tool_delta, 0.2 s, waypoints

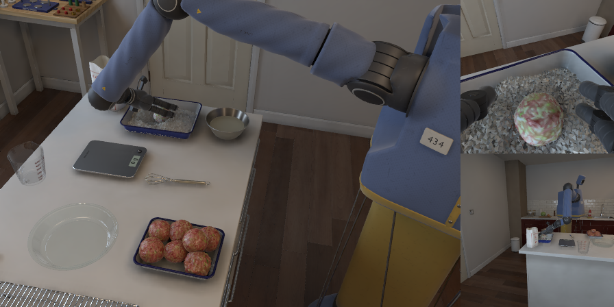R -217 911 1425, 51 56 65, 79 0 -62, 103, tips 0 -64 176, 15 62 178, -15 62 178. Base. Camera 1890, 4 62 78, 100 -6 0

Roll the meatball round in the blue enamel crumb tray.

R499500500500500500501t500500500i500500500m500500500 B500500500
